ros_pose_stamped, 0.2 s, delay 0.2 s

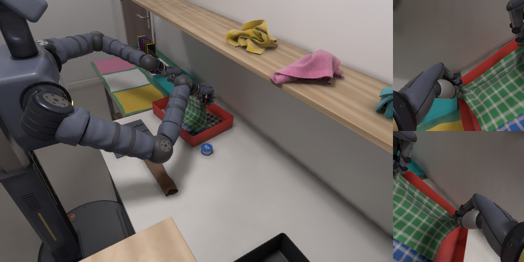R 676 6 945, 26 9 -96, 90 34 27, 0, tips 15 42 125, 23 51 126, 5 51 127, -13 47 122, -28 49 110. L 637 197 946, 28 3 -96, -95 -12 -28, 0, tips 13 -46 123, 23 -51 126, 3 -51 127, -12 -47 121, -28 -49 109. Base. Camera 154 -889 1588, 37 69 -62, 89 -47 1
right_pose: {position: {x: 0.6765, y: 0.0061, z: 0.9445}, orientation: {x: 0.565, y: 0.813, z: 0.112, w: 0.080}}
right_gripper: {position: 0.0000}
right_thumb: {thumb_x: 0.0151, thumb_y: 0.0419, thumb_z: 0.1252}
right_index: {index_x: 0.0225, index_y: 0.0510, index_z: 0.1259}
right_middle: {middle_x: 0.0055, middle_y: 0.0514, middle_z: 0.1267}
right_ring: {ring_x: -0.0129, ring_y: 0.0473, ring_z: 0.1217}
right_little: {little_x: -0.0280, little_y: 0.0493, little_z: 0.1096}
left_pose: {position: {x: 0.6371, y: 0.1966, z: 0.9456}, orientation: {x: -0.744, y: 0.653, z: -0.094, w: 0.106}}
left_gripper: {position: 0.0000}
left_thumb: {thumb_x: 0.0134, thumb_y: -0.0461, thumb_z: 0.1231}
left_index: {index_x: 0.0227, index_y: -0.0514, index_z: 0.1260}
left_middle: {middle_x: 0.0030, middle_y: -0.0505, middle_z: 0.1267}
left_ring: {ring_x: -0.0120, ring_y: -0.0468, ring_z: 0.1213}
left_little: {little_x: -0.0281, little_y: -0.0491, little_z: 0.1095}
base: {forward: 0.0000, left: 0.0000, turn_left: 0.000}

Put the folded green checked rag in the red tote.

right_pose: {position: {x: 0.7066, y: 0.0110, z: 0.9156}, orientation: {x: 0.567, y: 0.816, z: 0.093, w: 0.066}}
right_thumb: {thumb_x: 0.0197, thumb_y: 0.0790, thumb_z: 0.1059}
right_index: {index_x: 0.0184, index_y: 0.0295, index_z: 0.1160}
right_middle: {middle_x: 0.0047, middle_y: 0.0396, middle_z: 0.1197}
right_ring: {ring_x: -0.0129, ring_y: 0.0476, ring_z: 0.1217}
right_little: {little_x: -0.0280, little_y: 0.0501, little_z: 0.1096}
left_pose: {position: {x: 0.6675, y: 0.2014, z: 0.9171}, orientation: {x: -0.746, y: 0.655, z: -0.077, w: 0.087}}
left_thumb: {thumb_x: 0.0193, thumb_y: -0.0768, thumb_z: 0.1062}
left_index: {index_x: 0.0184, index_y: -0.0291, index_z: 0.1155}
left_middle: {middle_x: 0.0051, middle_y: -0.0373, middle_z: 0.1196}
left_ring: {ring_x: -0.0125, ring_y: -0.0474, ring_z: 0.1213}
left_little: {little_x: -0.0280, little_y: -0.0491, little_z: 0.1095}
